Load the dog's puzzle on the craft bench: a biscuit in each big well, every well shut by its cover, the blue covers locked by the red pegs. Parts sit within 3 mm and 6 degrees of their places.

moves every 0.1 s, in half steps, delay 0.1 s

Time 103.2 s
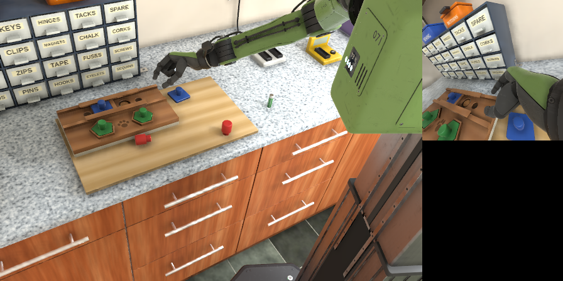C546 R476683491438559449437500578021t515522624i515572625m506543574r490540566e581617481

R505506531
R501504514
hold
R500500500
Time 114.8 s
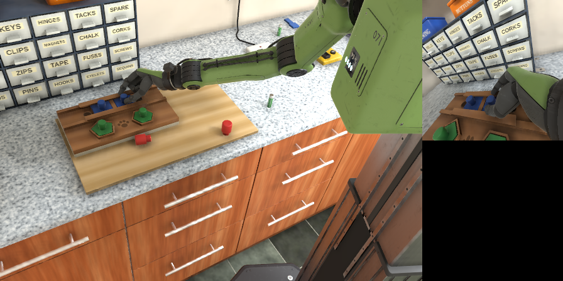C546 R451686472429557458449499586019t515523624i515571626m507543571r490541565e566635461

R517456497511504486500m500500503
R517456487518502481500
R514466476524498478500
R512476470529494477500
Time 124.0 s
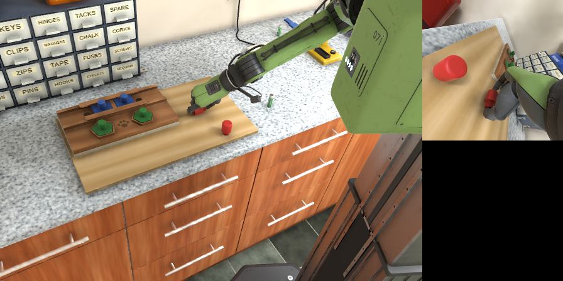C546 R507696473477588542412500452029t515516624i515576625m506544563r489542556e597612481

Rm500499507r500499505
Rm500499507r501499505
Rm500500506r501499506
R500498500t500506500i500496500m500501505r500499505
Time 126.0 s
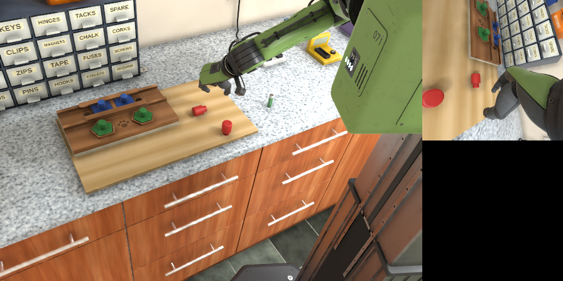C546 R519680478524588541405512530027t515518625i515576625m506544574r490540566e593609484

R520498516504540499500
R520498516504538499500
R522500514504538499500
R523500516506538499500
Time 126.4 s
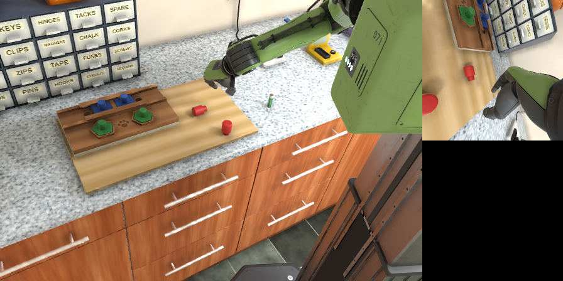C546 R524680481535587535417511555027t515518625i515576625m506544574r490540566e593613481

R523502516506538499500
R525502519508538499500
R529504519508538499500
R531506520509536497500
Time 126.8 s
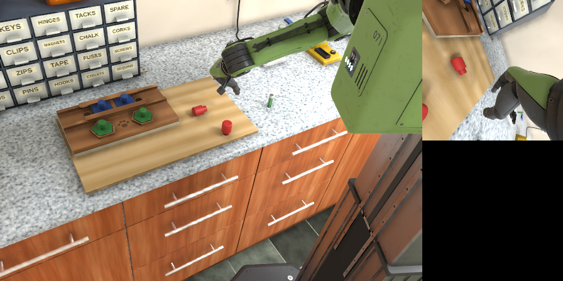C546 R530681484544585528436508576027t515518625i515576625m506544574r490540566e592617479

R535510521509530497500
R535512521509524497500
R528512515504514499500
R517510509502506498500
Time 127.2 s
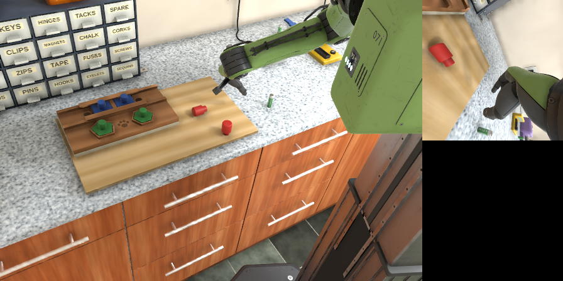C546 R537683488550583523453504588027t515518625i515576625m506544574r490540566e592619477

R508504503
R502502500
R500500500
hold
hold
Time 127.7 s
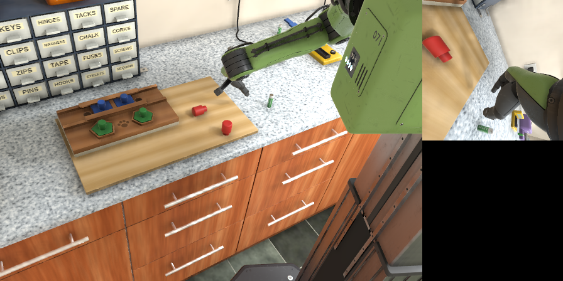C546 R539684489551583523454504589027t515518625i515576625m506544574r490540566e593619477

hold
hold
R498498498
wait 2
R500500500
hold
B500500505
B500500518
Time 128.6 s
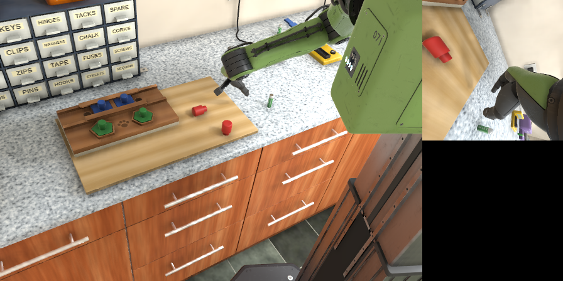C546 R538684489551583523454504588027t515518625i515576625m506544574r490540566e593619477

B500500536
B500500553
R496498497 B500500563
R496498497 B500500564
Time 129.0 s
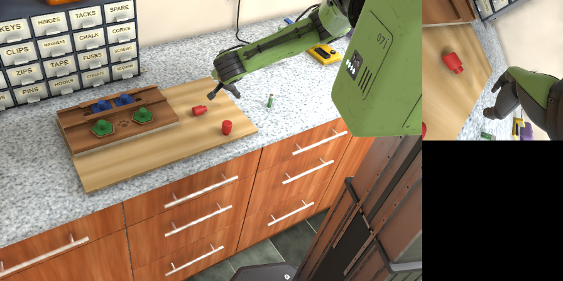C546 R529684483549583527446504584027t515518625i515576625m506544574r490540566e583619477

B500500557
B500500545
B500500528
hold
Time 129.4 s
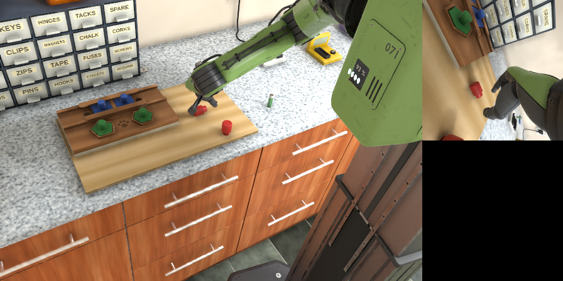C546 R511684470544583535433504574027t515518625i515576625m506544574r490540566e566619473

R504502503
hold
hold
hold
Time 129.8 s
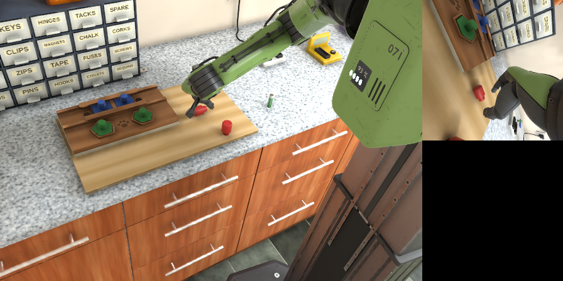C546 R510684469543583536431504573027t515518625i515576625m506544574r490540566e565619473

hold
R498502498500504500500
R498506498500508500500
R496510497500512500500
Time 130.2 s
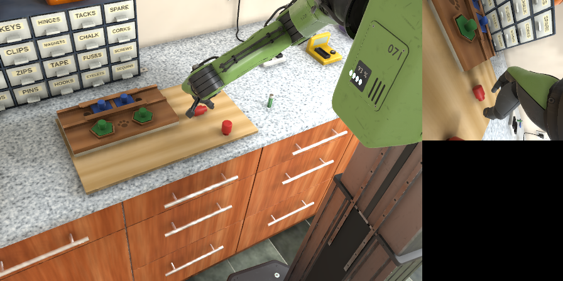C546 R510684469544583535433504574027t515518625i515576625m506544574r490540566e565620472

R496512497500514500500
R494510497500512500500
R496506497500510500500
hold
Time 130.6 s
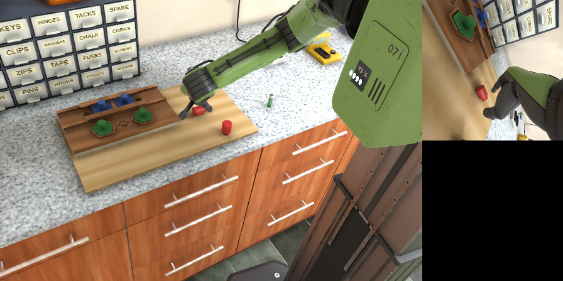C546 R509686468546583532439504579027t515518625i515576625m506544574r490540566e563623469

R500500500
R500500500
hold
hold
R500500500
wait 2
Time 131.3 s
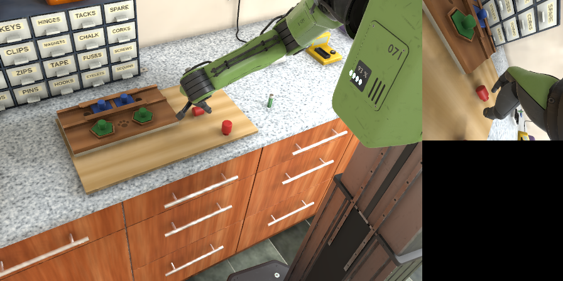C546 R509687468547583531441504580027t515518625i515576625m506544574r490540566e563623468

R491502503
R481506507
R472516511500504500500
R471526513498508500500
R480530511498512500500
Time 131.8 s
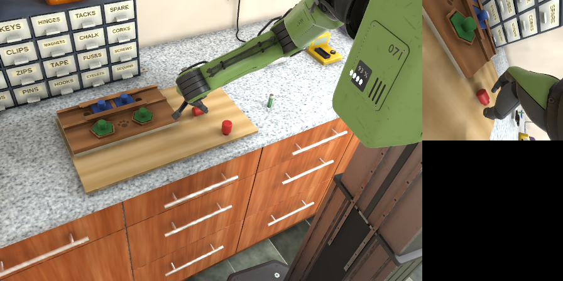C546 R505689470548583529442504582027t515518625i515576625m506544574r490540566e559626466

R495530507498516500500
R501524504500514500500
R504516503500510500500
hold
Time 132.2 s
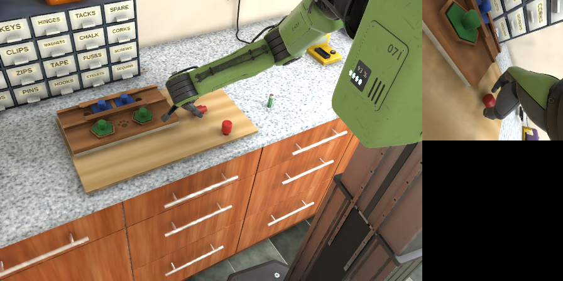C546 R503695471551583524450505586027t515518625i515576625m506544574r490540566e557628462

hold
R500500502
Rt500506500i500492500
Ri500489500
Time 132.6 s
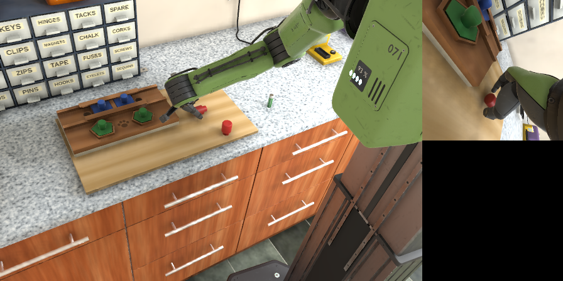C546 R503696471551583523452505587027t515518625i515576625m506544574r490540566e557629462

Rt500506500i500493500
Rt500505500i500495500
Rt500505500
Rt500502499i500497499
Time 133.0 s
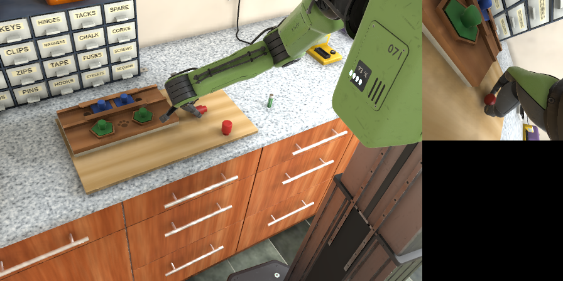C546 R503696471551583523451505587016t515524625i515567626m506544574r490540566e557629462

Rt500506498i500493498m500500499r500500498
Rt500510497i501489497m500500497r500500497
Rt501511497
Ri502489497m500500497r500500497
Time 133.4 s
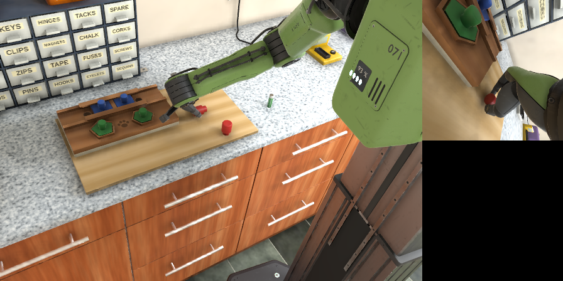C546 R503696471551583523451505587014t515526624i515565625m506544573r490540564e557629462

Rt501511498m500500497r500500497
Rm500500497
Rm500500497r500501497
R500496498500498500500
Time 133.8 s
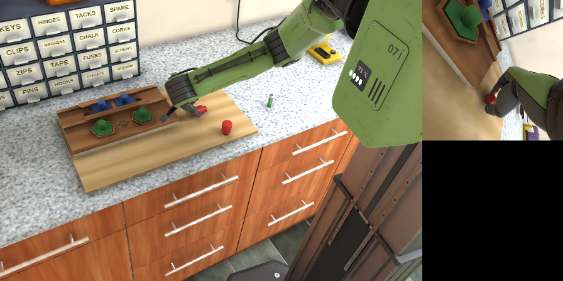C546 R503696471551583523451505587014t515526624i516565625m506544569r490540561e557629462

R502488498500492500500m500500497r500501497
R502470498501484504500
R502448498504476511500m500500497r500501498
R505432497507478519500
